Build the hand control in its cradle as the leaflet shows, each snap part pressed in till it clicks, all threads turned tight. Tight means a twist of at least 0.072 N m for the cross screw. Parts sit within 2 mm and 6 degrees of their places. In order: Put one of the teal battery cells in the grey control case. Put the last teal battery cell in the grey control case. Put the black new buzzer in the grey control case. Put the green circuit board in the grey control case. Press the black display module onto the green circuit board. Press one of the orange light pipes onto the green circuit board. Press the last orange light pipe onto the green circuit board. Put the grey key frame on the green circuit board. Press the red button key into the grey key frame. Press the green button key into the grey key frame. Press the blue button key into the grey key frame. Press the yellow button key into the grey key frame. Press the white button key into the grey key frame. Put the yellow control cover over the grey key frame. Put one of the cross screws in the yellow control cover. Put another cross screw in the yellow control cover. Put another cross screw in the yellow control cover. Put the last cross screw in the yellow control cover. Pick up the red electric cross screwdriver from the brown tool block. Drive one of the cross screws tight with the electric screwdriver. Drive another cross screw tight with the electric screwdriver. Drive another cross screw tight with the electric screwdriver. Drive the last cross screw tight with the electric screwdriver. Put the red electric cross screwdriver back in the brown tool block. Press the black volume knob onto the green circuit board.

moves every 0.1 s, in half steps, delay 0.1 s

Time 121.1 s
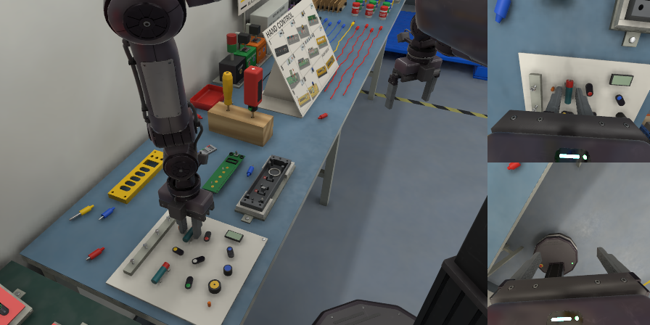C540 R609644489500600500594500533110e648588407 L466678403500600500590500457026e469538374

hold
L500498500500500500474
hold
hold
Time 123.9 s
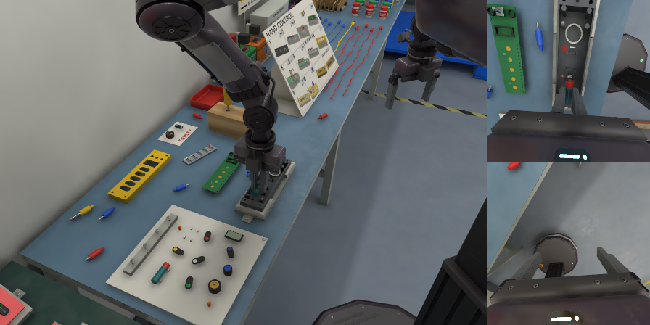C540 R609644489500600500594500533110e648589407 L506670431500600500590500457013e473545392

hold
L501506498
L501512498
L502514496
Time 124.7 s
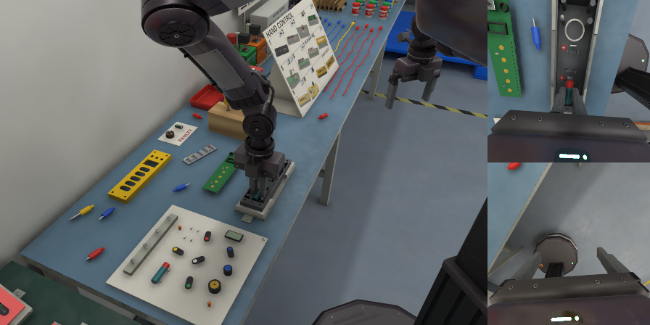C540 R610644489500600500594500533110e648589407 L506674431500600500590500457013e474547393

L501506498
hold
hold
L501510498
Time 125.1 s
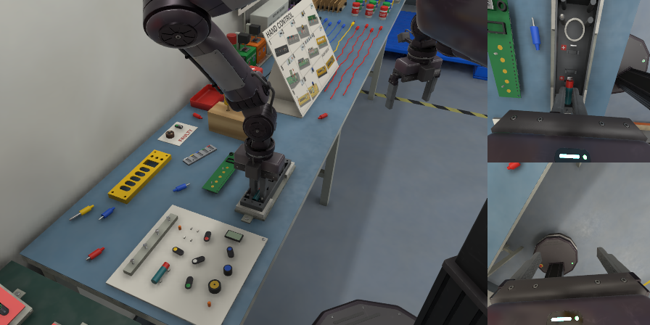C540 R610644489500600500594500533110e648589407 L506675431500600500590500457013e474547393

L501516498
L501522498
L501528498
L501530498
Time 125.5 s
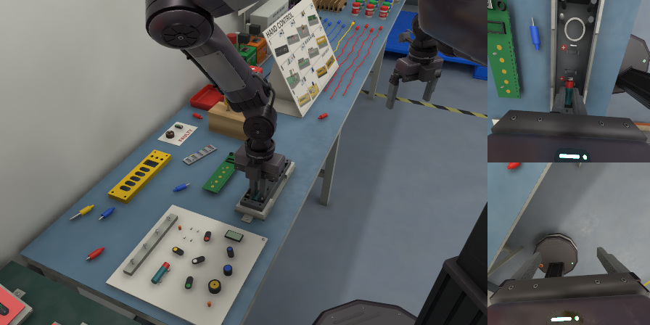C540 R610644488500600500594500533110e648589407 L506676431499600500590501457013e475548393

L501526498
L501512498
L501498498
L501496498e497494505
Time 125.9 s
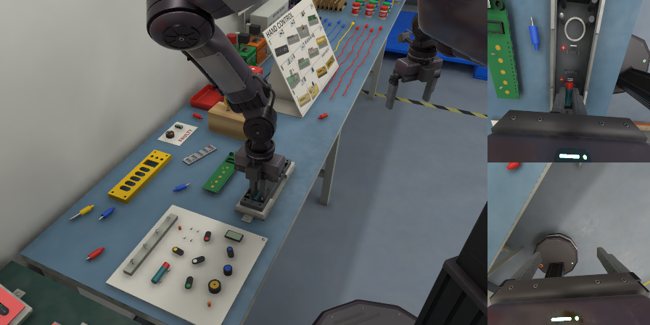C540 R610645489500600500594500533110e648589407 L506676431500600500590500457013e475549394

hold
hold
hold
hold
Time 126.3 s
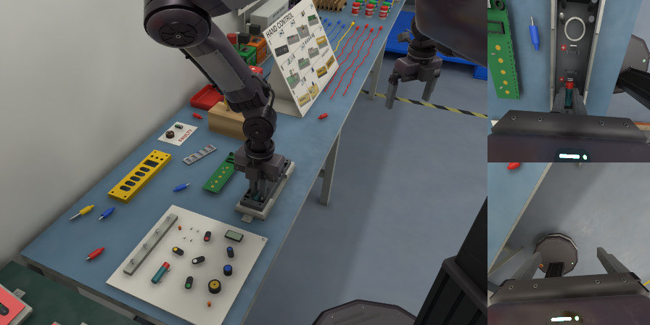C540 R610644489500600500594500533110e648589407 L506676431500600500590500457013e475548394

hold
L503498499500500500513
hold
hold
hold
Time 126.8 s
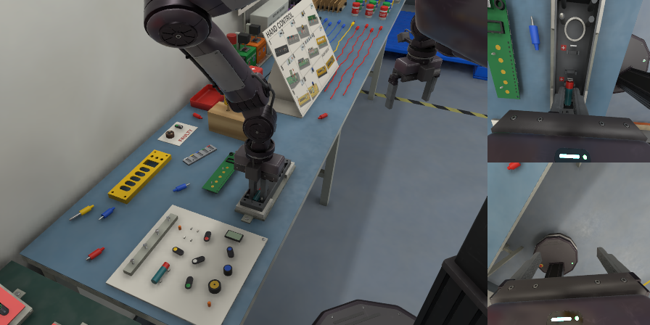C540 R609644489500600500594500533110e648589407 L506676431500600500590500457023e475548394

L501496498
L501482498
L501464498
L498440495
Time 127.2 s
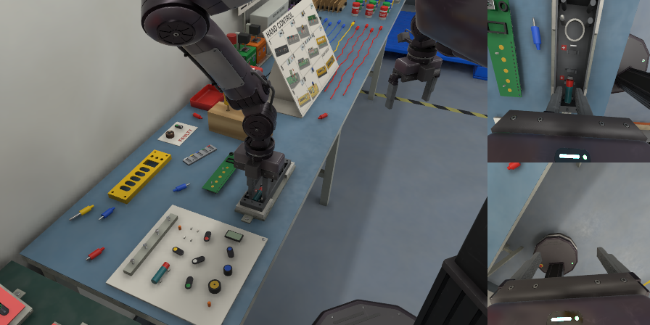C540 R610644489500600500594500533110e648589407 L506673431500600500590500457026e474547394

L491420487
L475420469
L456432451
L442456434
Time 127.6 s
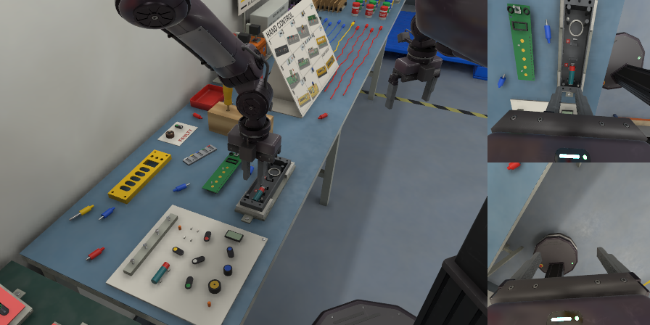C540 R610644489500600500594500533110e648589407 L502657427500600500590500457026e469537385

L433480425
L430494422
L429498424
L431498424
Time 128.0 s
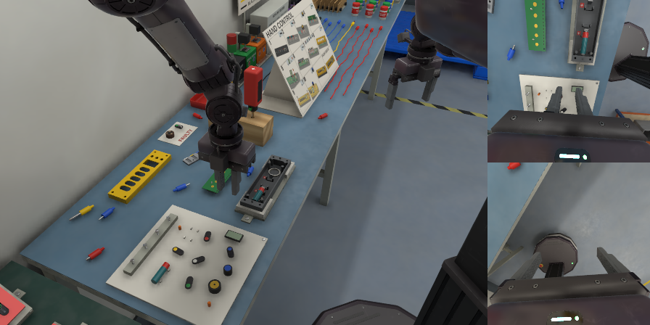C540 R609644489500600500594500533110e648589407 L486653410500600500590500457026e466527368

L431498424
L431500424
L430500422
L430500422
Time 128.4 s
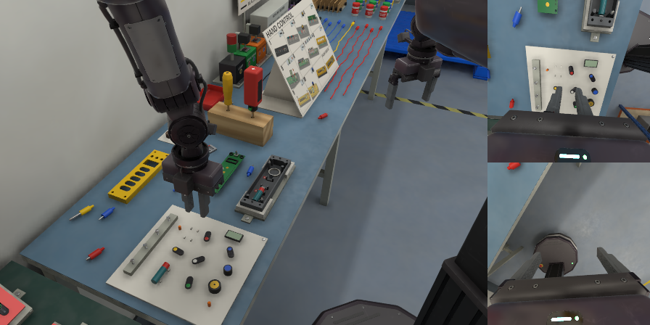C540 R610644489500600500594500533110e648589407 L470653394500600500590500457026e468520356

L433506425
L440522435
L450536446
L471538467
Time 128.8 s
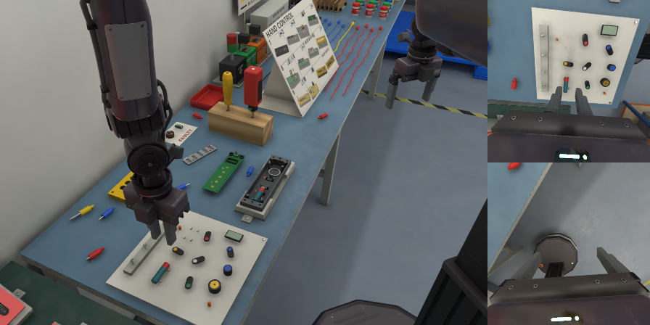C540 R610644489500600500594500533110e648589407 L456657379500600500590500457026e469517352

L489532486
L500516496
hold
L503498499
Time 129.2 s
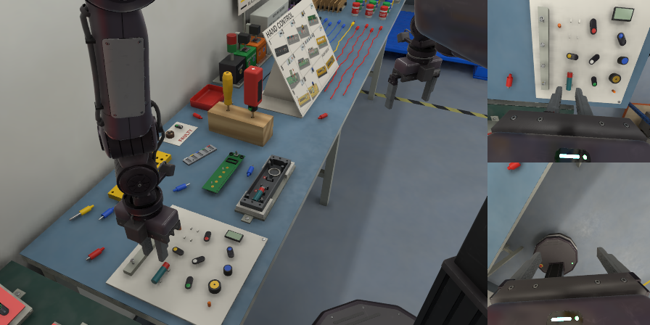C540 R609644489500600500594500533110e648589407 L453663376500600500590500457026e468521356

hold
L501500498
L503508499
L504520500
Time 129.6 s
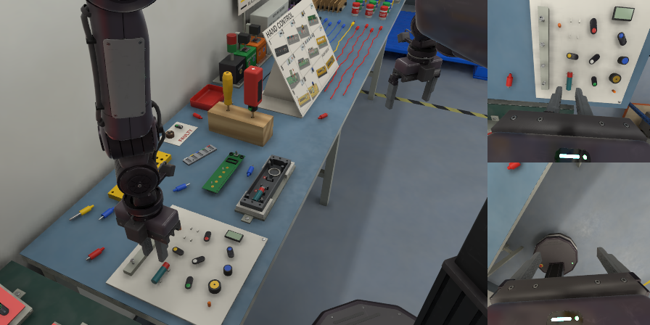C540 R610644489500600500594500533110e648589407 L453663376500600500590500457026e468522356

L504536500e496530533
L504548500
L502546501
L503538497
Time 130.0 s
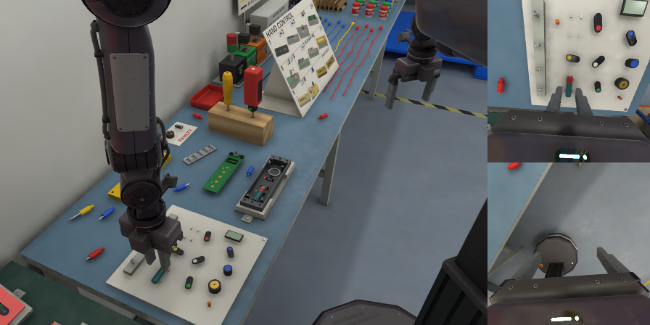C540 R610644489500600500594500533110e648589407 L453672376500600500590500456026e467528362

L503526499
L503518499
L503508499
hold
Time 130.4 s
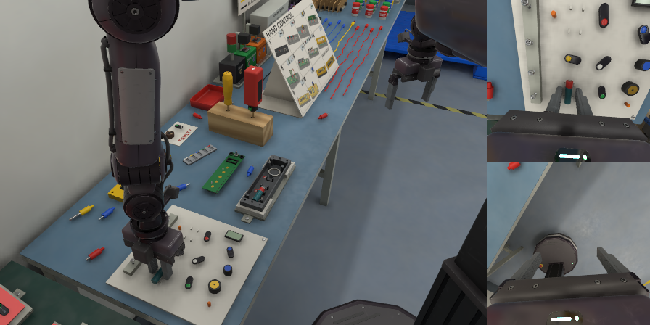C540 R610644489500600500594500533110e648589407 L454678376500600500590500457026e468534366

L501498498
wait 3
L503498499502500501474
hold
hold
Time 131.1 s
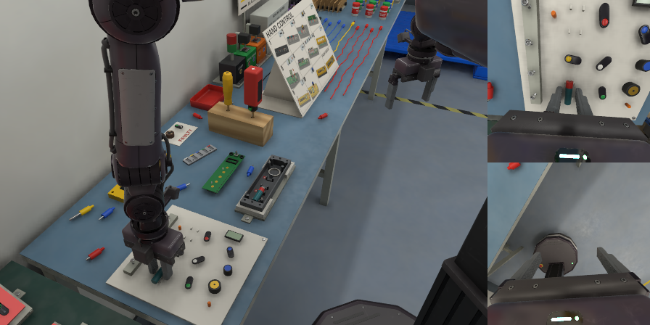C540 R610644489500600500594500533110e648589407 L453678376500600500590500457026e468534366

hold
hold
hold
L503490499
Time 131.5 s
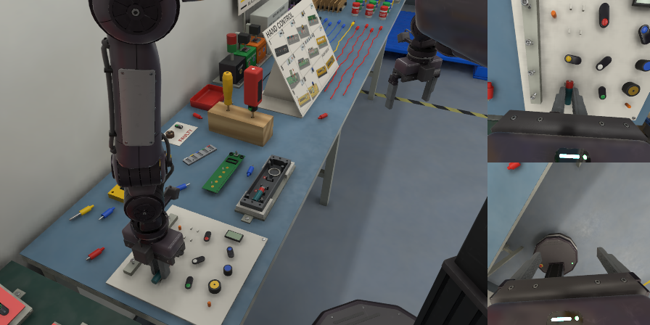C540 R610644489500600500594500533110e648589407 L453678376500600500590500457013e468534366

L503476499
L502452501
L505428503
L515414511
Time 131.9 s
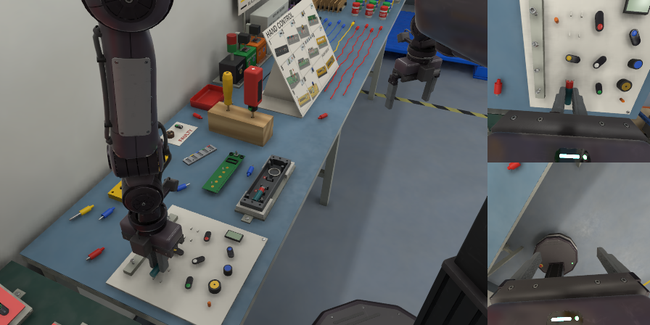C540 R609644489500600500594500533110e648589407 L453671376499600500590501457013e467529363

L530414529
L545432550
L558458566
L567480575498500499500
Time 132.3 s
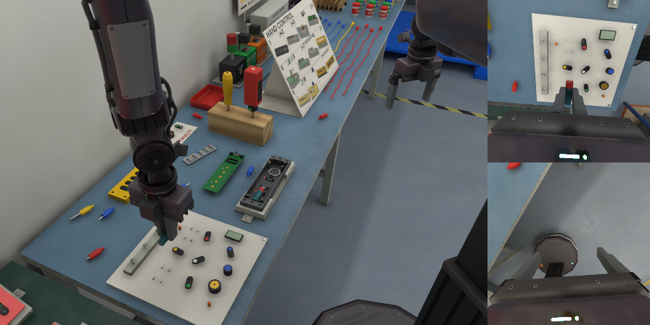C540 R610644489500600500594500533110e648589407 L461655384499600501590501457013e469517352

L570492578
L570498578
L570500578
L571498576e491532558
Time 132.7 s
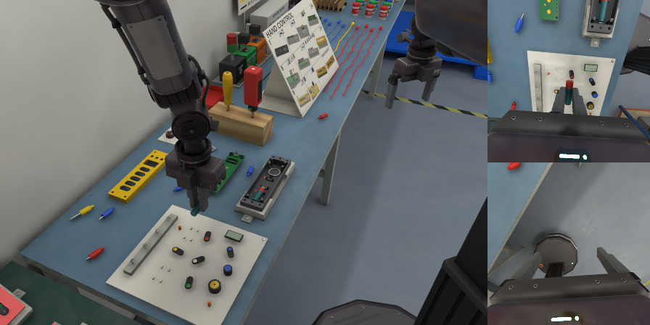C540 R609644489500600500594500533110e648589407 L475653401500600500590500457013e467521358

L570498578e494534566
L569498580e497534569
L571500575e501532575
L570498578
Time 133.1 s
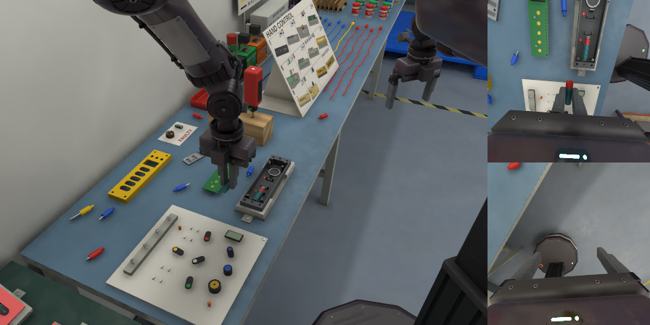C540 R610644489500600500594500533110e648589407 L491653419500600500590500457013e466528371

L568498577
L569508576
L566524572
L555544558
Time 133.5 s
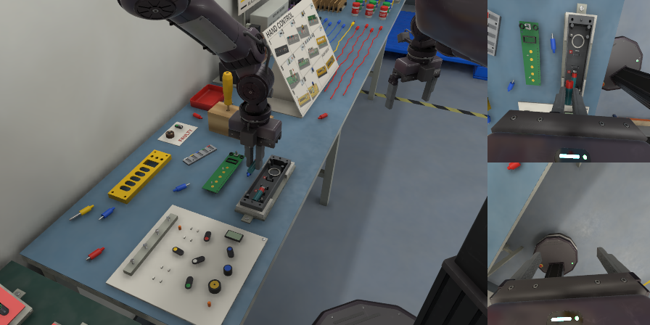C540 R610644489500600500594500533110e648589407 L505655436500600500590500457013e469536388

L539564540
L521566521
L508550506
L501528498e511512514
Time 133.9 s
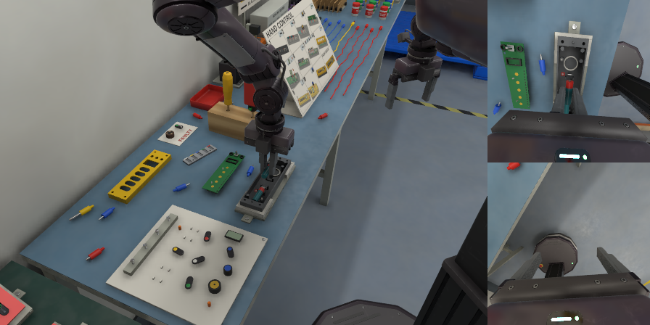C540 R610645489500600500594500533110e649589407 L512668444500600499590500457013e476546401

L501510498
L502500501
hold
hold
hold
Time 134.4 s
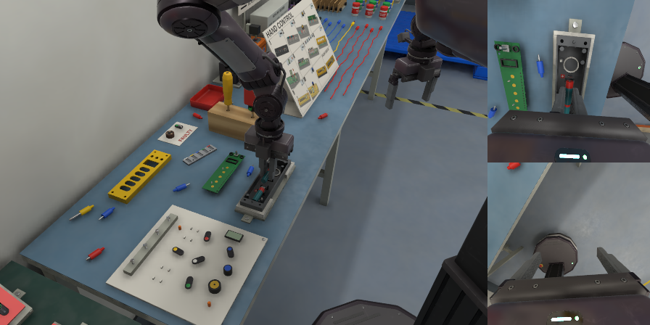C540 R610644489500600500594500533110e648589407 L512671444500600500590500457013e478548403

hold
L502498496
hold
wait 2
L503506499
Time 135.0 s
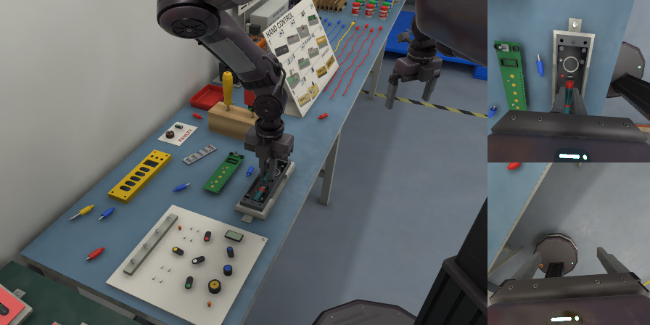C540 R610644489500600500594500533110e648589407 L512671444500600500590500457013e478548403

L503514497
L502514496
L501512498
L502512501
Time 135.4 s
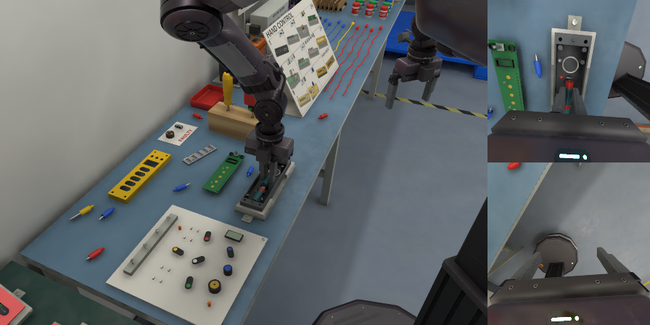C540 R610644489500600500594500533110e648589407 L512673444500600500590500457013e479549403

L500512500
hold
hold
hold
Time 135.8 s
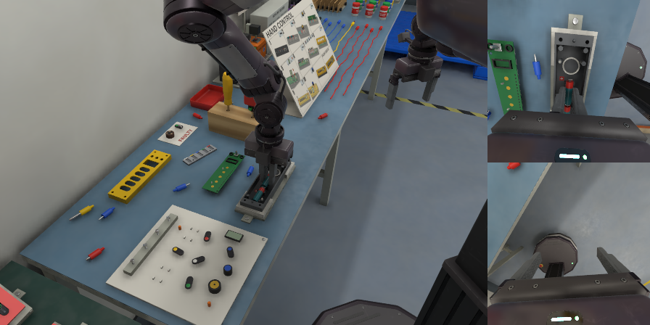C540 R610644489500600500594500533110e648589407 L512675444500600500590500457013e480550403

L503504499
L503504499
L503510499
L501516498
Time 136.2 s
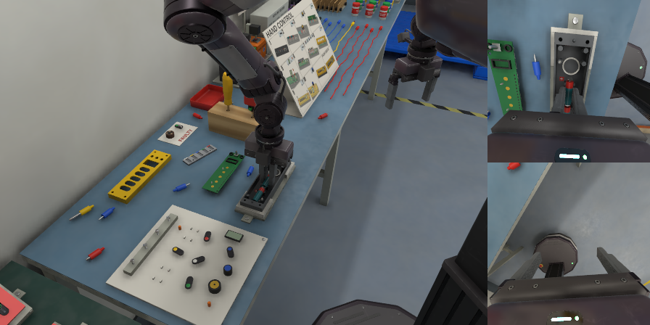C540 R610644489500600500594500533110e648589407 L512675444500600500590500457013e480551404

L501522498
L501528498
L501530498
L501528498
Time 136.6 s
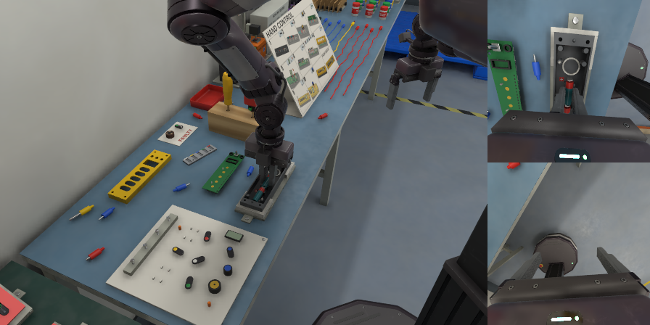C540 R610644488500600500594500533110e648589407 L512676444499600500590501457013e480551404

L501512498
L501500498
L501498498
hold
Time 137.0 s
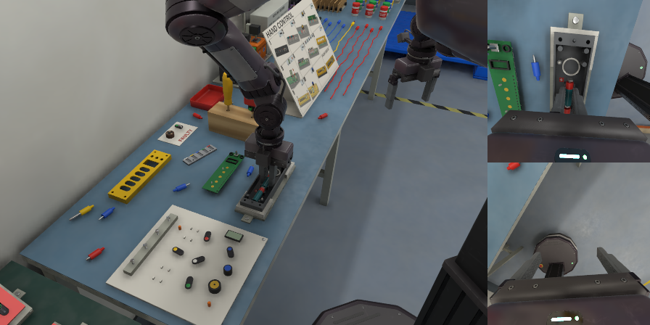C540 R609645489500600500594500533110e648589407 L512676444500600500590500457013e480551404

hold
hold
L502496496502500501513
hold
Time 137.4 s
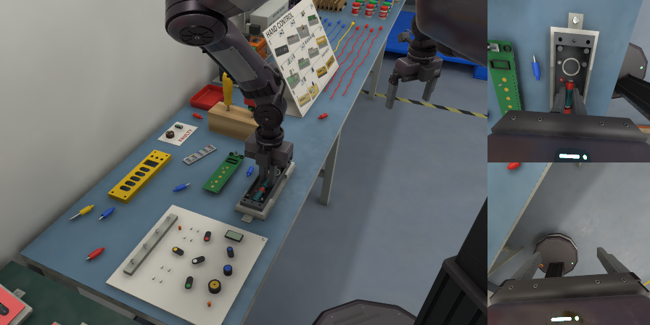C540 R610644489500600500594500533110e648589407 L512676444500600500590500457013e480551404

L501498498
hold
L503498499
hold
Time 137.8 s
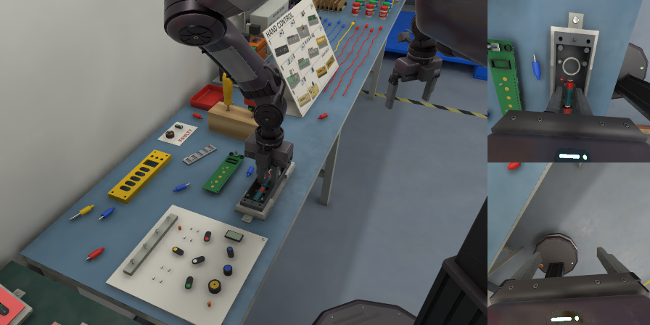C540 R610644489500600500594500533110e648589407 L512676444499600500590501457026e480551403

L502496501
L503484499
L501466498
L499442493e478466490
L496424485
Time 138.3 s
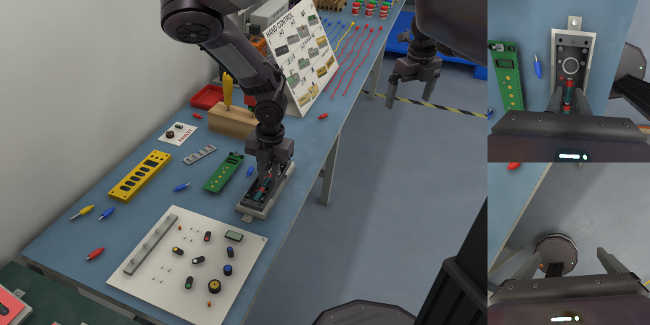C540 R610644489500600500594500533110e648589407 L512671444500600500590501457026e477547401

L488422464
L481432441
L472454423
L467478410
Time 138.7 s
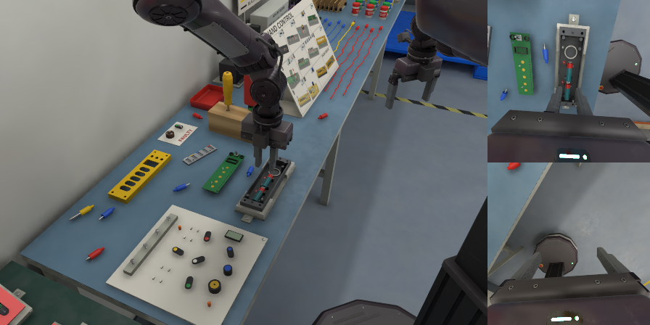C540 R610644489500600500594500533110e648589407 L509656437499600501590501457026e471539392

L465492405
L465498405
L465498405
L466498405
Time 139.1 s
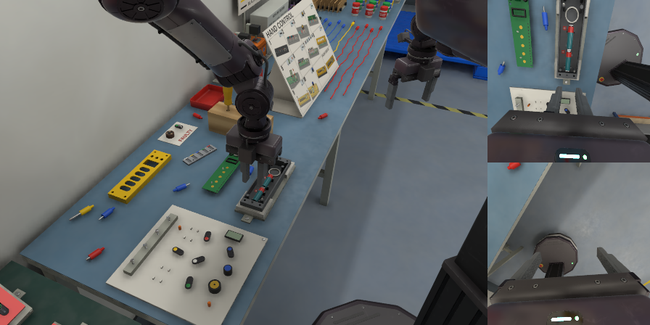C540 R609644489500600500594500533110e648589407 L501654417499600501590501457026e467531374

L466498405
L466500405
L466500407
L466500407
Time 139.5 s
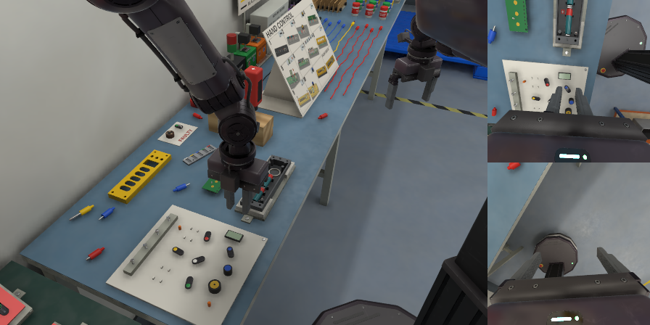C540 R610644489500600500594500533110e648589407 L493654396499600500590501457026e467522359

L464502406
L466506407
L470520418
L476534432
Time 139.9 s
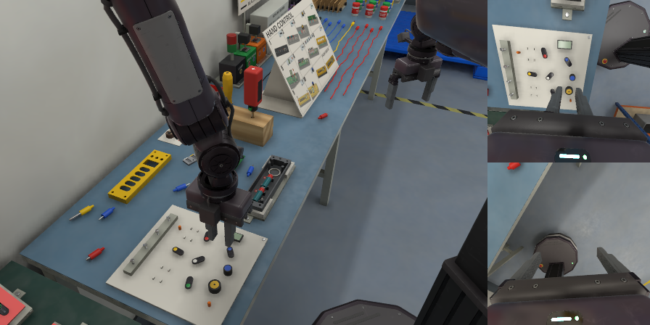C540 R610644489500600500594500533110e648589407 L484655373499600500590501457026e470515349

L486538458
L494532484
L502518496
hold
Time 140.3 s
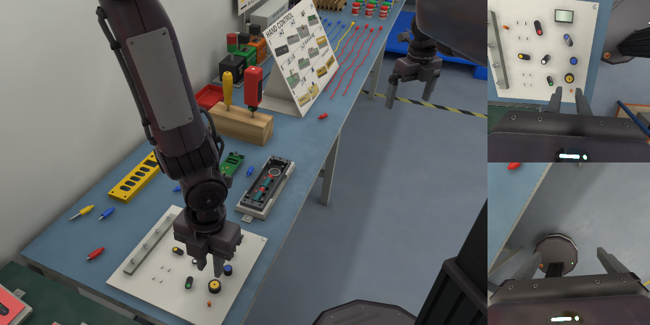C540 R609644489500600500594500533110e648589407 L481663366500600501590501457026e469519353

L503498497
hold
L503500499500500500512
L502510501
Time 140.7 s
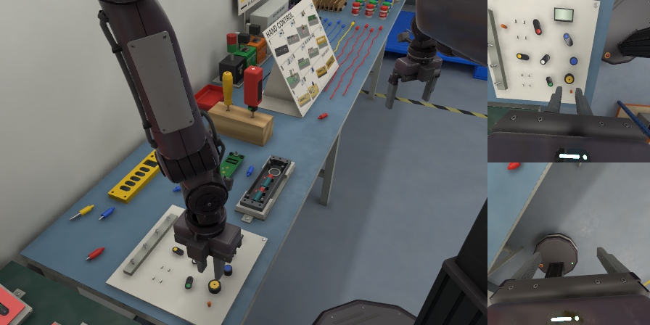C540 R610644489500600500594500533110e648589407 L481663365499600500590501457026e469519353

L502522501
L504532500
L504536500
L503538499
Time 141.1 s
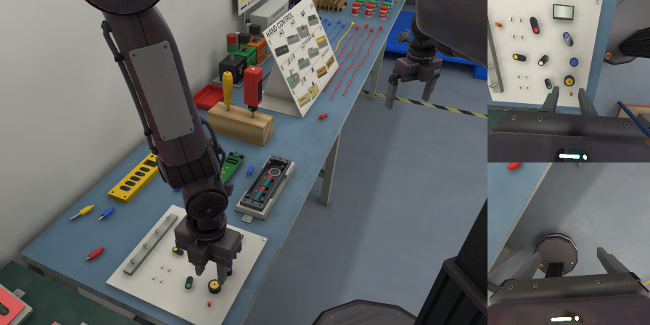C540 R609644489500600500594500533110e648589407 L481668366500600500590500457038e468524356

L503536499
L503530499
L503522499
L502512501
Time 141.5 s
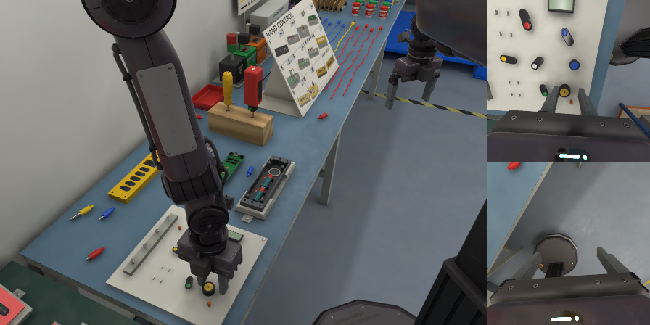C540 R610644489500600500594500533110e648589407 L481676366500600500590500457037e468531361

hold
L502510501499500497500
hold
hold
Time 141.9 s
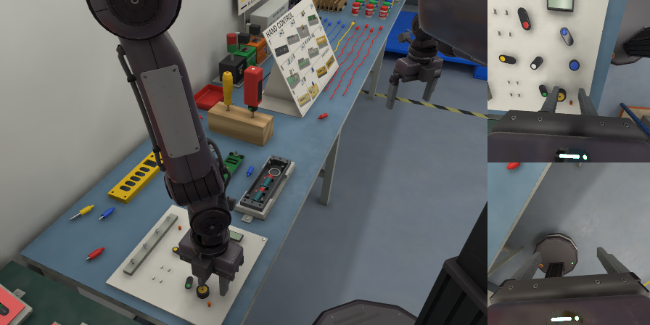C540 R610645489500600500594500533110e648589407 L481676366498600500590502457038e468532361

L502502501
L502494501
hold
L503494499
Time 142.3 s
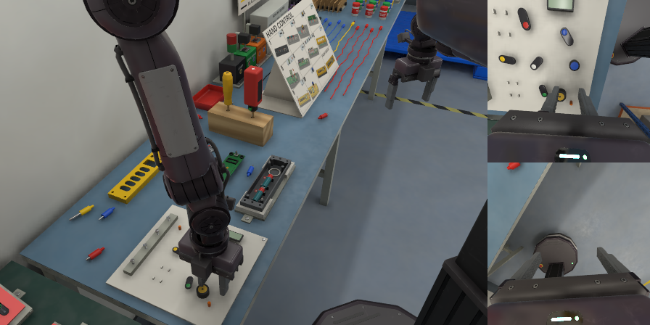C540 R609644489500600500594500533110e648589407 L481675366499600500590501457038e468531361

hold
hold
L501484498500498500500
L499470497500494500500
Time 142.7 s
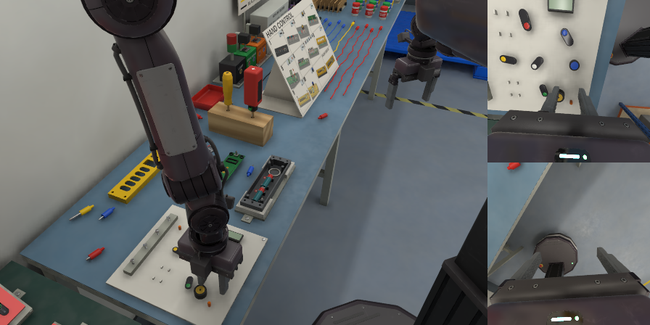C540 R610644489500600500594500533110e648589407 L482675366500600500590500457038e468531360

L495464496500484500500
L493462492500476500500
L490468493500472500500
L490476493500468500500
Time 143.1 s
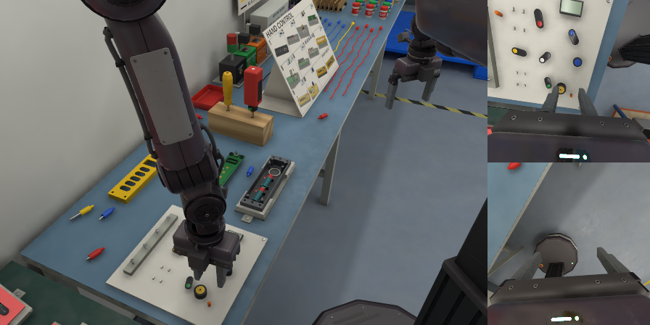C540 R609644489500600500594500533110e648589407 L480668365500600500594500467038e468524356

L490484493500466500500
L488488492500468500500
L488490492502470501500
L491492491502474501500
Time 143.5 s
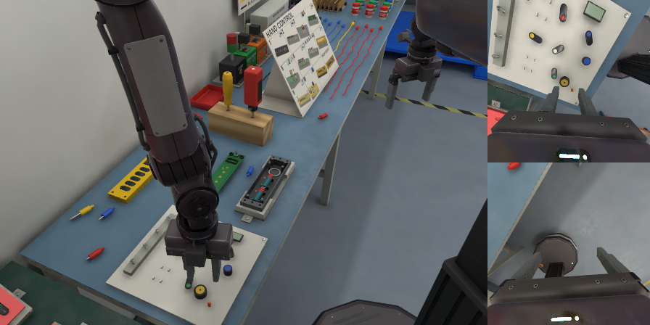C540 R610644489500600500594500533110e648589407 L477664364500600500600500491038e469520353

L496496494500480500500
L497496497499486502500
hold
hold
